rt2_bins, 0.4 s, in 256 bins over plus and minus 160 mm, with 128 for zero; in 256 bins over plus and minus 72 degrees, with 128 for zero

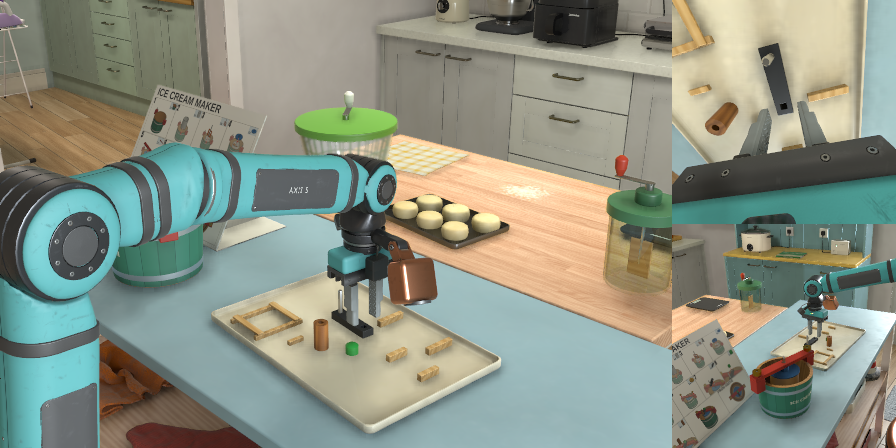R 662 -28 44, 0 0 -100, 95 -31 0, 35. Camera -324 -693 691, 75 54 -38, 58 -81 -1

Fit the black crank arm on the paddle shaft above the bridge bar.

0 128 130 110 128 128 128 174
